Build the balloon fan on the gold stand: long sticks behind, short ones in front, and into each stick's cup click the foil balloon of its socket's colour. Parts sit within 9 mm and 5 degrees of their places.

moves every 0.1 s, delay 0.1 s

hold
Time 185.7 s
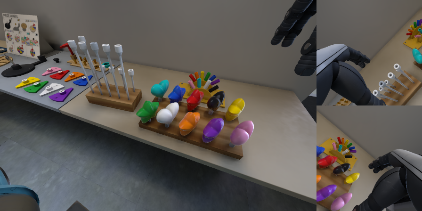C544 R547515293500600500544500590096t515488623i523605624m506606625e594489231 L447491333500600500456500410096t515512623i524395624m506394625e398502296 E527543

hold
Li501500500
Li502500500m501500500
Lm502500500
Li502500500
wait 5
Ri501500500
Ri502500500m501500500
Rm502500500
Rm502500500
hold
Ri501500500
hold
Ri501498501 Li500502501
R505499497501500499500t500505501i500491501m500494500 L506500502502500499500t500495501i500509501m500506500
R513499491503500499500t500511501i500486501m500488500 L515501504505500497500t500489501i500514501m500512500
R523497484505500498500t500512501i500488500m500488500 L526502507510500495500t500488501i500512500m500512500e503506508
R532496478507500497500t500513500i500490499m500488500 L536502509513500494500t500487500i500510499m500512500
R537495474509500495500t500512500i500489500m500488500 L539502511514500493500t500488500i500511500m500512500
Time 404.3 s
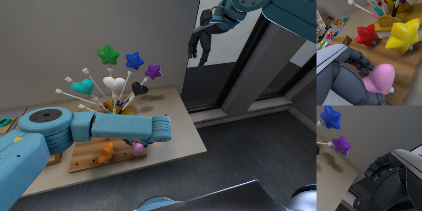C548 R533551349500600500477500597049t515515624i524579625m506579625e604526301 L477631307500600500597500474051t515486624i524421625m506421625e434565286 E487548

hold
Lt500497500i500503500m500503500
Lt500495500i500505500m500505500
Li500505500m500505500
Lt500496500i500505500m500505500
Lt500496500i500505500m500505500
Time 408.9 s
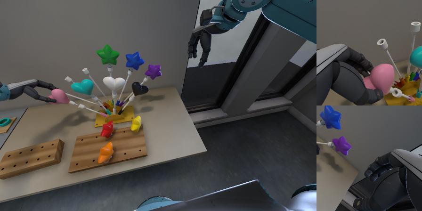C548 R533551349500600500477500597049t515515624i524579625m506579625e604526301 L383593346562577514521501402033t515478624i524430626m506430625e373549246 E487548

L501502500500501499500
L502504500500502498500
L503505501e502501504
L503505501500501499500t500484496m500508497e501499504
L504504501
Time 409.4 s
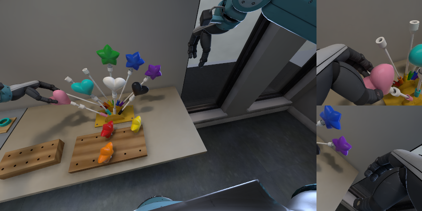C548 R533551349500600500477500597049t515515624i524579625m506579625e604527301 L384595346564576513519500402033t515478624i524430626m506430625e373550247 E487548

L504504501
L504504501
L504505501
L504505501
L503504501
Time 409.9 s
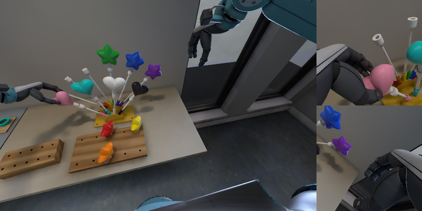C548 R533551349500600500477500597049t515515624i524579625m506579625e604526301 L386597347564576513519500402033t514479624i524431626m506430625e374550248 E487548

L503504501
L503504501
L503504500
hold
hold
Lt502481496i499509498m500509498
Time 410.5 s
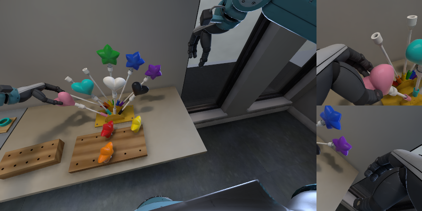C548 R533551349500600500477500597049t515515624i524579625m506579625e604526301 L387598347564576513519501402033t514478624i524431626m506430625e374550248 E487548

L504505501t502478495i499511497m500511497
L506507501t502477494
L507509501
L508510501
L510512501
L511513502
hold
L511513501
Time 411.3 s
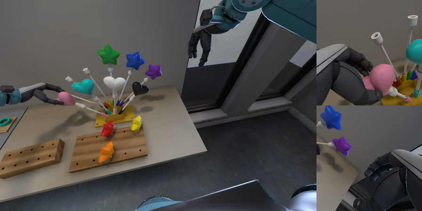C548 R533551349500600501477499597049t515515624i524579625m506579625e604527302 L387599348564576514520501402033t514479624i524432625m507430625e374551249 E487548

hold
hold
L506507500
L501502499t502482496i499508498m499508497
L501501499t501494499i500503499m500503499
Lt500501500i500499500m500499500
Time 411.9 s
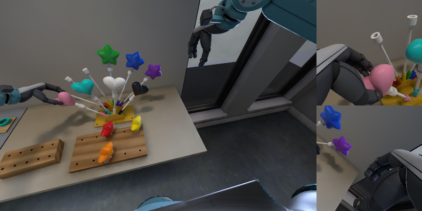C548 R533551349500600500477500597049t515515624i524579625m506579625e604526301 L387599347564576513519500402033t514479624i524431625m507430625e374551248 E487548

Lt500501500i500499500m500499500
L501502500t500502500i500498500m500498500
Lt500502500i500497500m500498500
Lt500505500i500492500m500493500
Lt501507500i500492500m500492500
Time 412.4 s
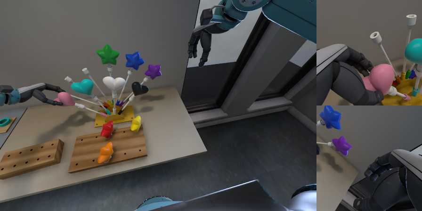C548 R533551349500600500477500597049t515515624i524579625m506579625e604526301 L387599347564576513519500402039t514482624i524429625m507428625e374551248 E487548

Lt501504500m500494500
Lt501501500
L499499500
L493492498
L487484497
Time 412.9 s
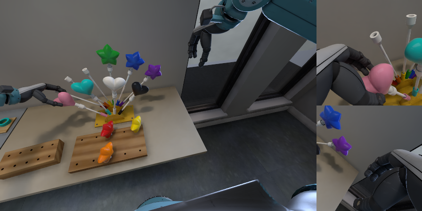C548 R533551349500600500477500597049t515515624i524579625m506579625e604526301 L387599347564576513519500402051t515486624i524421625m507420625e374551248 E487548

L484477495500498500500
L487474492499497501500t500497500i500502500m500503500
L499472488498494503500t500494500
L512473484496491505500t500498500m500502500
L526477480495488506500t500494500i500503500m500503500
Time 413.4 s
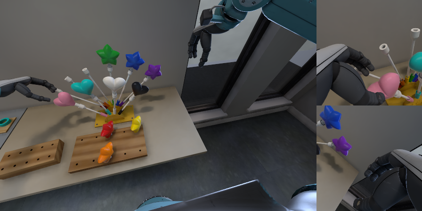C548 R533551349500600500477500597049t515515624i524579625m506579625e604526301 L382587343562577515524499403047t515484624i524422625m507422625e371544242 E487548

L536482478495486507500t500501500i500501500m499500500e492474472
L544490479495485507500m500499500
L548497482494485507500m500499500
L551504486493485507500
L552507490493485508500
